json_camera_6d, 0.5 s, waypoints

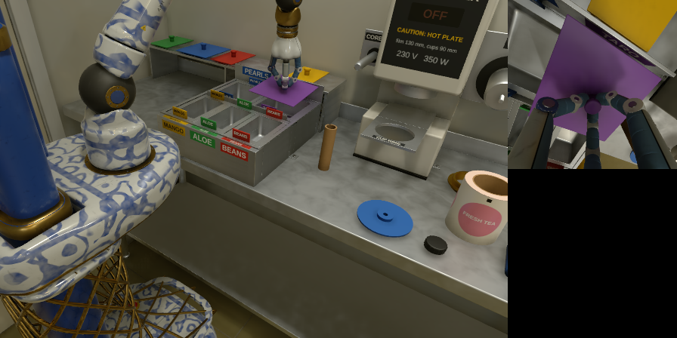R 95 -263 1087, 1 77 63, 83 35 -44, 11, tips 0 -14 144, 12 7 145, -11 7 145. Base. Camera 1425, 5 -83 -56
{"arm": {"position": [0.095, -0.263, 1.087], "rotation": [0.562, -0.529, 0.636, 0.827, 0.350, -0.440], "gripper": 0.011, "thumb": [0.000, -0.014, 0.144], "index": [0.012, 0.007, 0.145], "middle": [-0.011, 0.007, 0.145]}, "base": [0.000, 0.000, 0.000]}

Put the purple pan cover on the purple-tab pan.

{"arm": {"position": [0.094, -0.247, 1.099], "rotation": [0.550, -0.554, 0.625, 0.833, 0.312, -0.457], "gripper": 0.013, "thumb": [0.000, 0.007, 0.132], "index": [-0.017, -0.009, 0.123], "middle": [0.016, -0.010, 0.123]}, "base": [0.000, 0.000, 0.000]}
